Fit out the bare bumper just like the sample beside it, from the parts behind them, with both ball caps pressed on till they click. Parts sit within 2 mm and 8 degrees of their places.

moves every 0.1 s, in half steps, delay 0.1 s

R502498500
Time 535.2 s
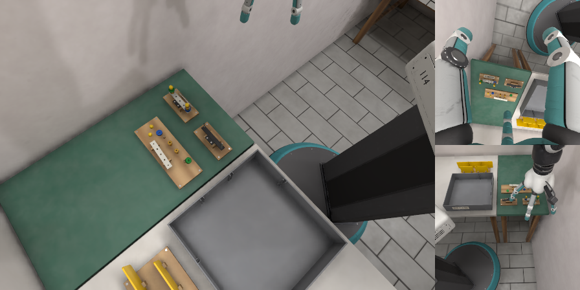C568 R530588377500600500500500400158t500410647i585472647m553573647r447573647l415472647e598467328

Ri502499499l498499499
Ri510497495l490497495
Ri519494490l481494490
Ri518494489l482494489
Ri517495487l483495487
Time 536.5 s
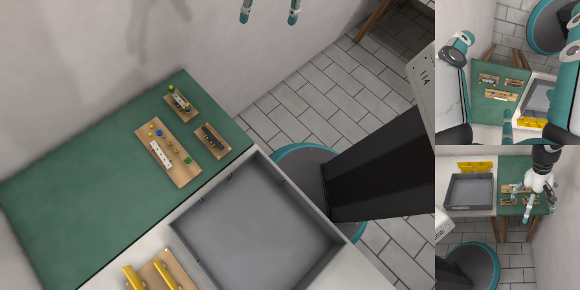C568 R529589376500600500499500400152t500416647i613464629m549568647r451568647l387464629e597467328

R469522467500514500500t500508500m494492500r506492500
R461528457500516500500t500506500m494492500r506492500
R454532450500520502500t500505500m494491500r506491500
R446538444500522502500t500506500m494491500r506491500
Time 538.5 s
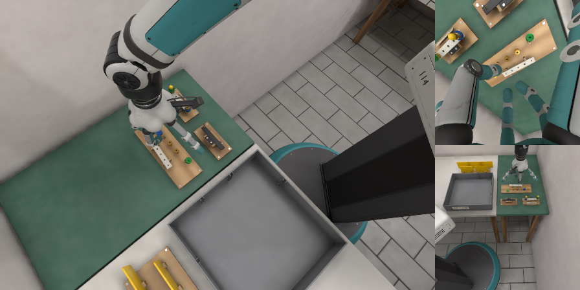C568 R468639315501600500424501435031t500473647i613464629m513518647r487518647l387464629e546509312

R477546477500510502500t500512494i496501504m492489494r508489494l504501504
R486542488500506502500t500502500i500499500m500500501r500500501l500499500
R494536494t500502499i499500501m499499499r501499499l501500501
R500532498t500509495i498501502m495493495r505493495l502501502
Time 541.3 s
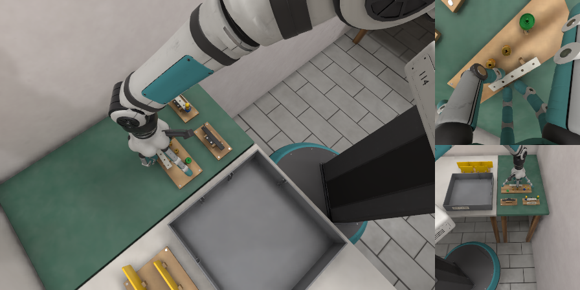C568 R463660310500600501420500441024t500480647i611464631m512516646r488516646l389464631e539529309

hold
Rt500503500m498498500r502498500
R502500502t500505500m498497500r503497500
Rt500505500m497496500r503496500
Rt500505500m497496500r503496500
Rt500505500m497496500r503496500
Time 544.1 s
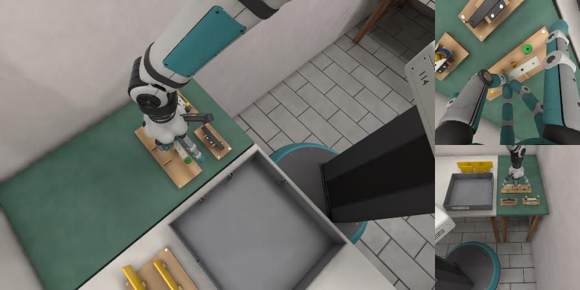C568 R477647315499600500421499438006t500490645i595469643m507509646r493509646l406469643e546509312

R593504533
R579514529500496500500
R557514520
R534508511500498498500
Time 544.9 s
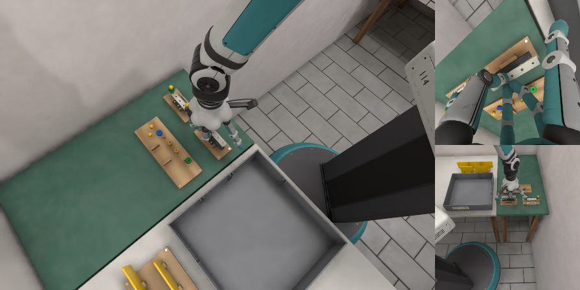C568 R500649323500600500424500435006t500490645i595469643m507509646r493509646l406469643e553499317

hold
R502500502498500498500
R500500502496500498500
R500500502
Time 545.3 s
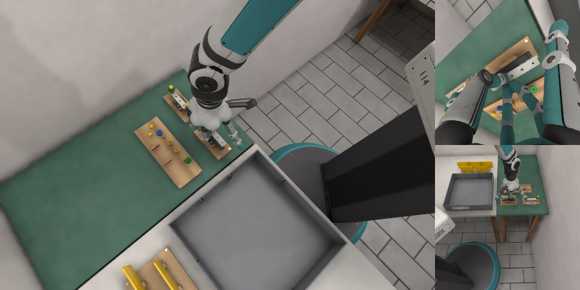C568 R500649323501600499424500435005t500490645i595469643m507509646r493509646l406469643e552499317

hold
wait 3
R502500502
R502502502
R502504500
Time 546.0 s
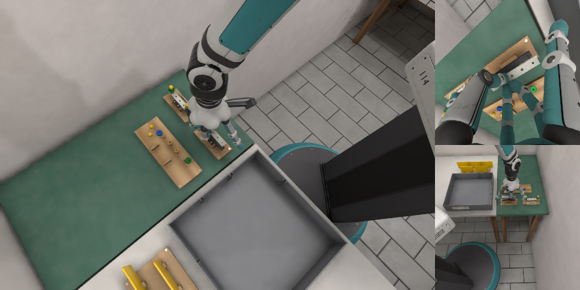C568 R500649323501600499424500435005t500490645i595469643m507509646r493509645l406469643e552500317

R502506500
hold
hold
hold
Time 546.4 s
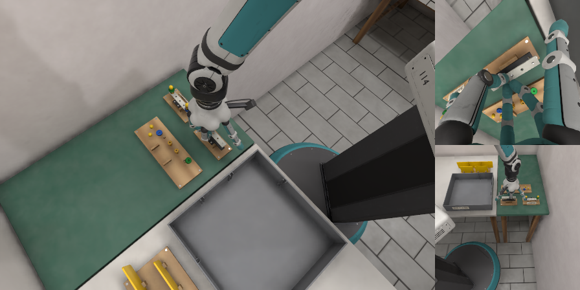C568 R500651323501600498424500435005t500490645i595469643m507509646r493509645l406469643e551501318

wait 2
R502506500
R502514500
R502522502
R502524502
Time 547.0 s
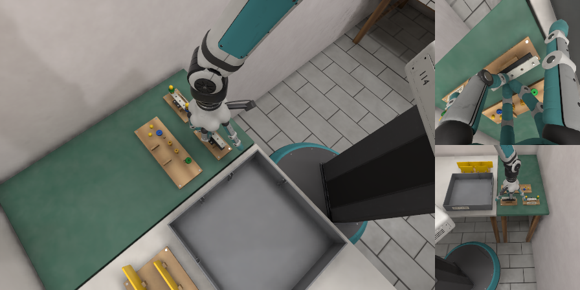C568 R500651323501600498424500435005t500491645i595469643m507509646r493508645l406469643e551502318

R502522502
R502516500
hold
hold
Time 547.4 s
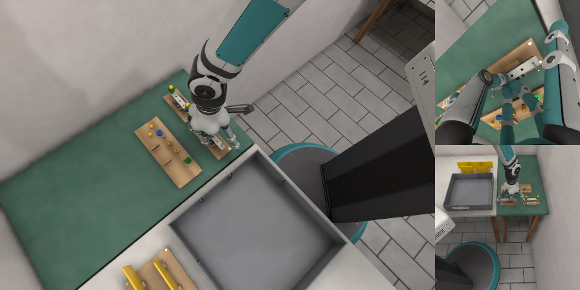C568 R500657323501600498424500435005t500490645i595469643m507509646r494509645l406469643e549505318

R502498502
hold
hold
Rt500504497i502499498m497496497r503496497l499500499
Rt500499499i510497493m500500499r500500499l492498494
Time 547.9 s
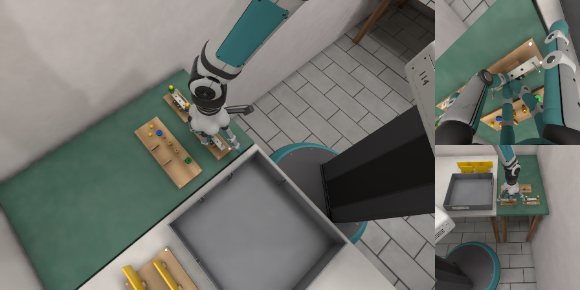C568 R500657323501600498424500435005t500490645i595469643m507509646r494509646l406469643e549505318

Rt500493501i517495488m504505501r496505501l485495489
Rt500491502i514495489m505507501r495507501l483494487
Rt500492502i509497493l488496491
hold
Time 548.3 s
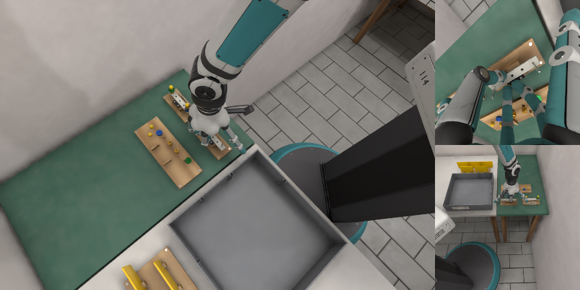C568 R500657323501600498424500435018t500483646i605466636m510514646r490514646l391464632e549505318

hold
Ri504499496
R502494500i504499496
R502484500500498500500
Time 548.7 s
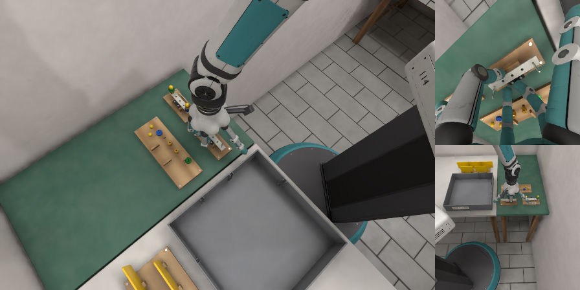C568 R500657323501600498424500435023t500480647i609465633m512516647r488516646l387463629e549505318

R502472500i502499498
R502464500500496500500
R496462498500494500500
R486464494500492500500i504499496
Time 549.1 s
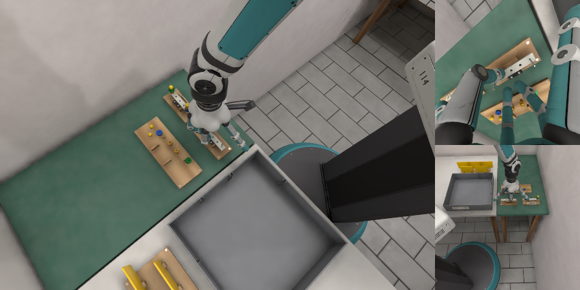C568 R500651323501600499426500433023t500480647i608465633m512516647r488516646l387463629e551502318

R472476487500492500500
R457490479500490500500
R447506472500490500500
R441520468502490502500
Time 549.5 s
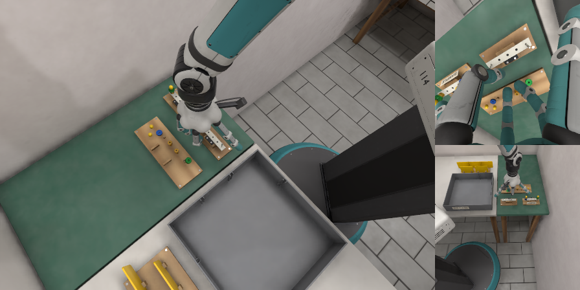C568 R492647319501600499430500428023t500480647i608465633m512516647r488516646l387463629e551501315

R443530468502490502500
R445534470500490502500
R453532476500494502500
R467524483500496502500
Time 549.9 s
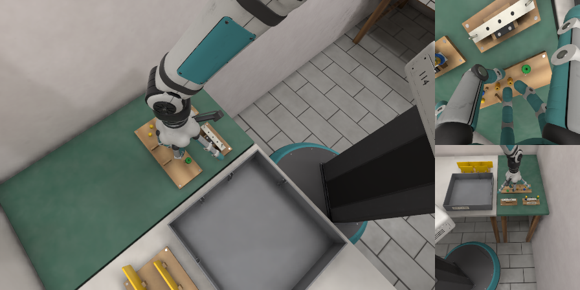C568 R480654313501600500436500423023t500480647i608465633m512516647r488516646l387463629e545511311

R482514489
R494504498500498502500
hold
R502498502
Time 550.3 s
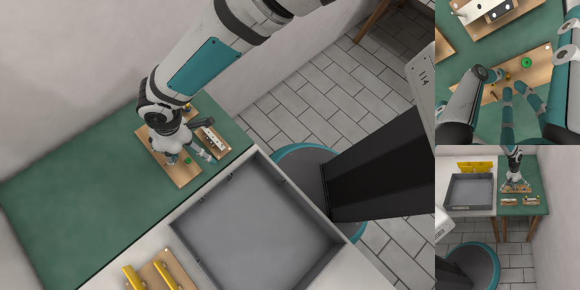C568 R476657311500600500437500422023t500480647i608465633m512516647r488516646l387463629e542517310

hold
hold
R502508500
R504516500
R504516500
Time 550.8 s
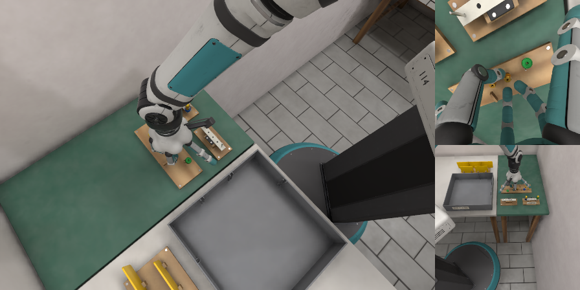C568 R476658311500600500437500422023t500480647i608465633m512516647r488516646l387463629e542517310

R500510500
hold
hold
hold
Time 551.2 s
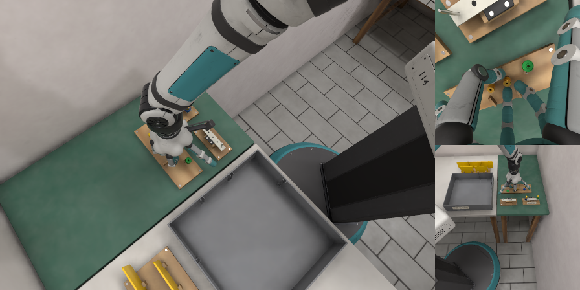C568 R476661311500600500437500422023t500480647i608465633m512516647r488516646l387463629e541519309

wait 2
Rt500504500m498497500r502498500
Rt500506500m497496500r503496500
Rt500506500m497496500
Rt500506500m497496500r503496500
Rt500506500m497496500r503496500
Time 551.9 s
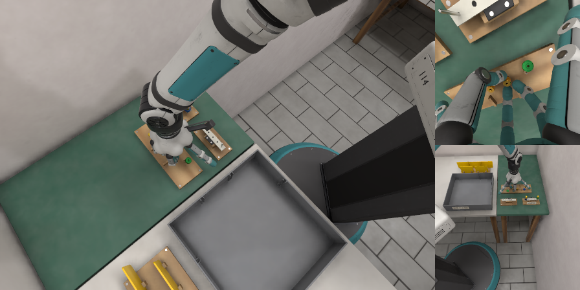C568 R476661311500600500437500422015t500486647i608465633m509513647r491513647l387463629e542519309

Rt500501499m497496500r503496500
Rt500503498m499499499r501499499
Rt500507496i503499497m497497497r502496497l501501501
Rt500510495i500499500m496495496r504495496l505502504
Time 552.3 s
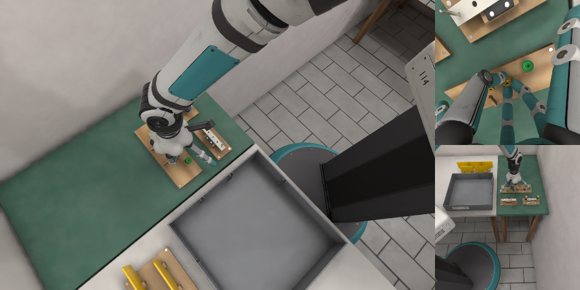C568 R476660311500600500437500422010t500487647i608465633m508510648r492511648l387463629e542519309

Ri497501503l506502505
Rt500508496i495502504l506502505
Ri494502504r504494496l506502505
R502492502i495502504l506502505
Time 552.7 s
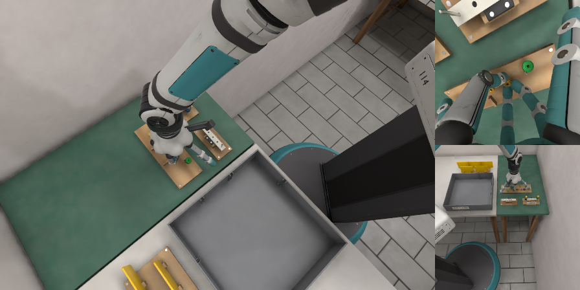C568 R476661311500600500437500422009t500489647i606465635m507510647r492511647l392465633e542519309

R502484502i494502504l506502504
R504470502500502500500l506502504
R506458504500506500500i497501502l507502504
R516452515500516500500i497501501l507502504
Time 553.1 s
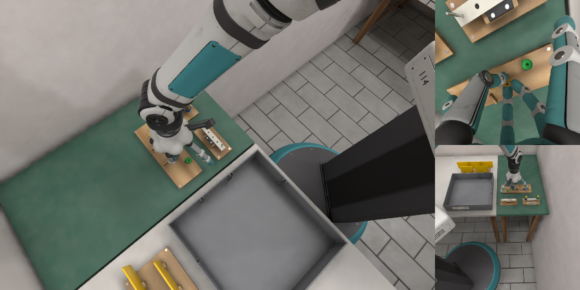C568 R477658311500600500437500423009t500489647i598468641m507510647r492511647l400468640e542517310

R531452529500534500500
R545460542500550500500i497501501l505502503
R552474550500560500500i495501502l504501502
R556490554500562500500i495502503
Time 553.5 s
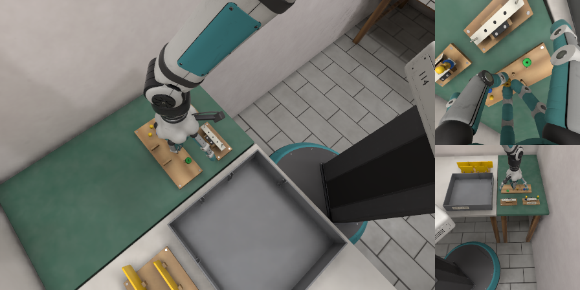C568 R482648316500600500421500439009t500489647i594469642m507510647r492511647l407470644e547507312

R556502554500562500500
R548508546500554500500
R537508533500540498500
R523504519500524498500
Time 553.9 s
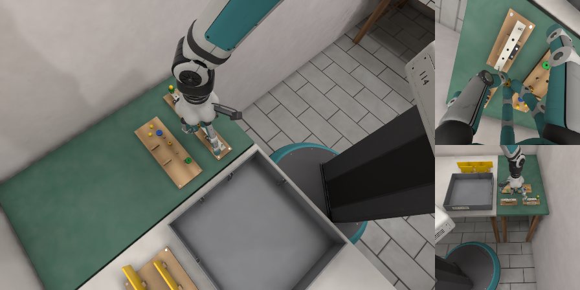C568 R493648327499600500402500479009t500489647i590471645m507510647r492511647l410471645e551502318

R510502508
R504500502500502500500
hold
hold
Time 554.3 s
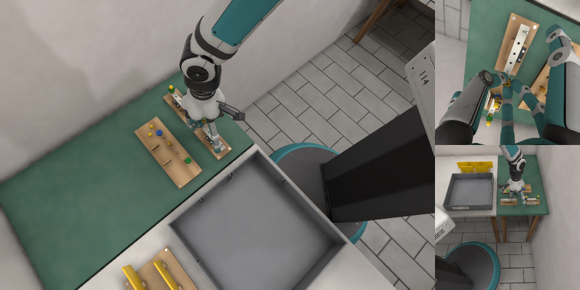C568 R496649329500600500401500490009t500489647i590471645m507510647r492511647l410471645e551501320

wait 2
R502500498
R502504498
R502508500
R502512500
R502514500
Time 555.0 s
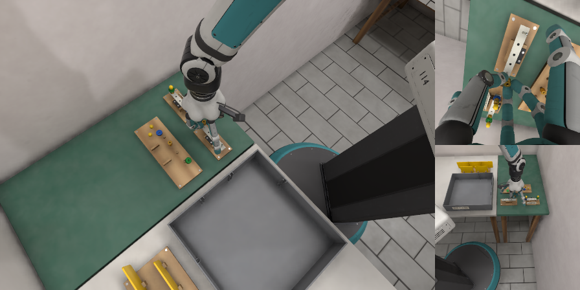C568 R496650329500600500401500490009t500489647i590471645m507510647r492511647l410471645e551502320

R500516502
R500518502
R502518500
R502516500
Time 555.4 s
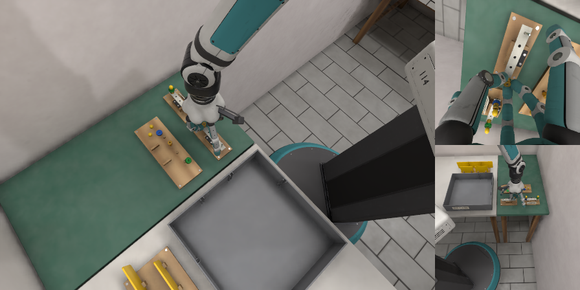C568 R496654329501600500401501490009t500489647i590471645m507510647r492511647l410471645e549505320

R502510500
hold
hold
hold
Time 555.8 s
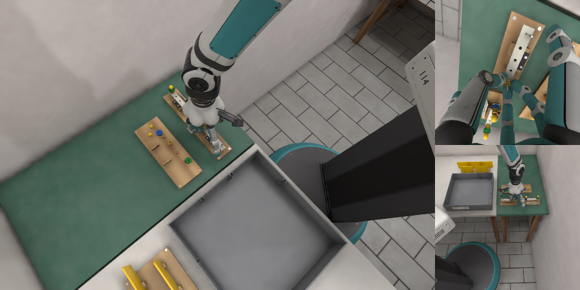C568 R496657329500600500401500490009t500489647i590471645m507510647r492511647l410471645e548507320

hold
Rt500504498m498497498r502497498
Rt500499500m500499500r500499500
Rm500501500r500501500
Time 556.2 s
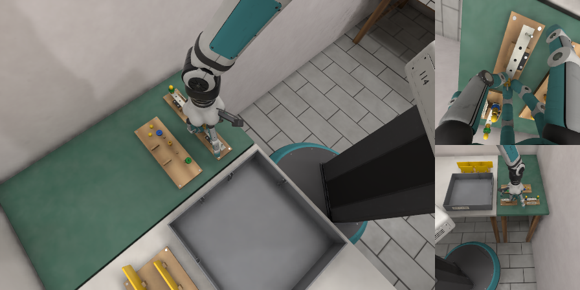C568 R496657329500600500401500490009t500489647i590471645m507510647r492511647l410471645e548507320

Rm501501500r500501500
Rt500499500r499501500
Rm501501500
Rt500495500i502499499m503504500r497504500l499500499
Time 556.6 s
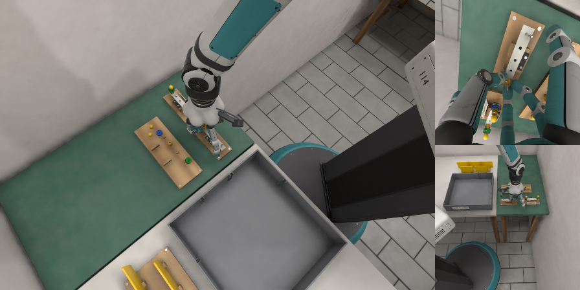C568 R496657329500600500401500490012t500487647i590471645m508511647r491512647l410471645e548507320

Rt500492500i512496493m504506500r496506500l488496493
Ri516494490r497504500l487496492
Rt500497499i516495489m502503500l487496492
Rt500499499i511496492l489496491
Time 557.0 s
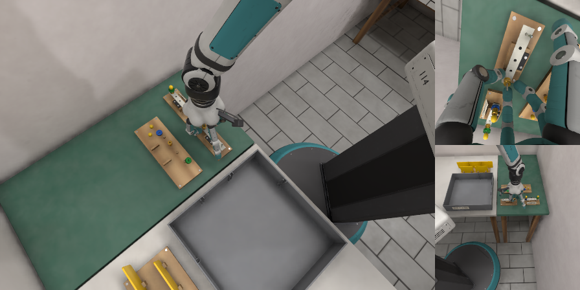C568 R496657329500600500401500490025t500480647i599468640m512516647r488517647l401468640e548507320

Ri508497493l490497492
R502492502
R502484502i503499497
R498472494500508502500
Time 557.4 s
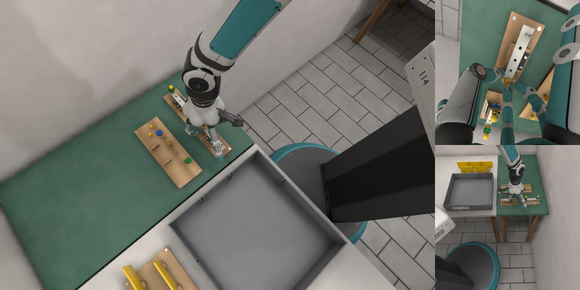C568 R496656329500600500401500490026t500479646i610464632m512517647r488517647l389464631e548506320

R493458482500520500500
R485450463500536500500
R478450447500550500500
R472458435500562500500
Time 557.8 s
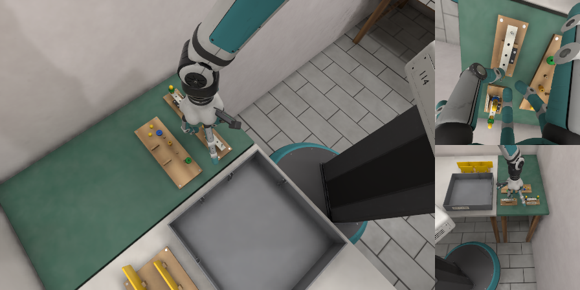C568 R494648325500600500400500504027t500479646i611464631m513517647r487517647l388464630e551501317

R468470429500572500500
R472492433500576500500
R476516441500578500500
R481534457498578500500
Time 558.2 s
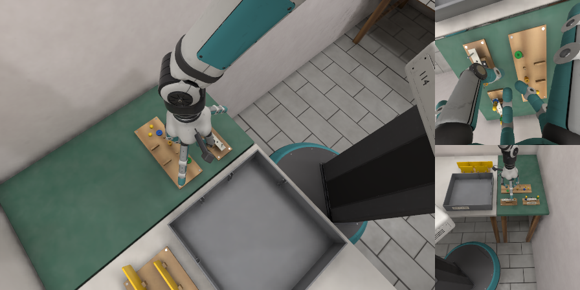C568 R488643310500600501415500552027t500479646i611464631m513517647r487517647l388464630e551500309

R491544476498576502500
R498548492500570502500
R500546500500562502500
R502540502500550502500
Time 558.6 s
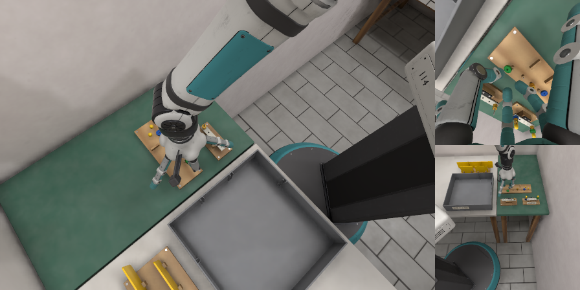C568 R485652304500600501455500589027t500479646i611464631m513517647r487517647l388464630e547508306

R502528502500534500500
R502516502500518500500
hold
hold
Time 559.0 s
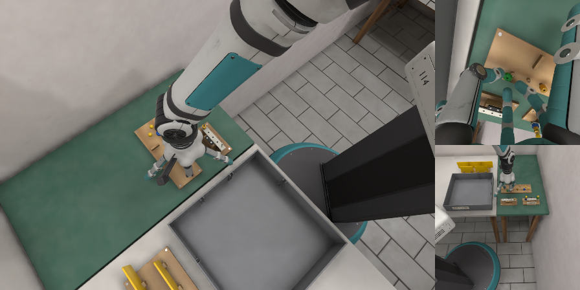C568 R485658304501600501480499598027t500479646i611464631m513517647r487517647l388464630e544513305

hold
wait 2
R502488508
R500478514
R499462526
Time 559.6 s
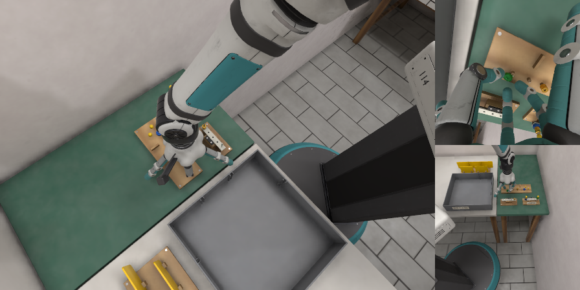C568 R485659304500600501481499598027t500479646i611464631m513517647r487517647l388464630e544512306

R499450534
R499440542
R498438546
R498436548500502500500
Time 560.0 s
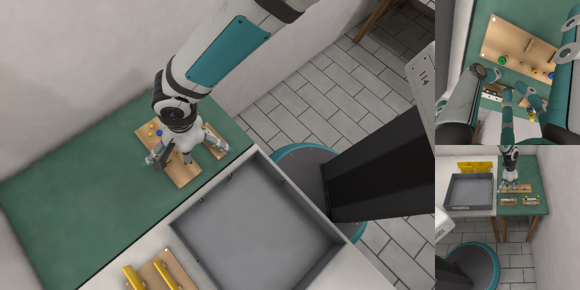C568 R484648311500600501481499598027t500479646i611464631m513517647r487517647l388464630e548506309

R498436546
R499444542
R499454538
R499470528
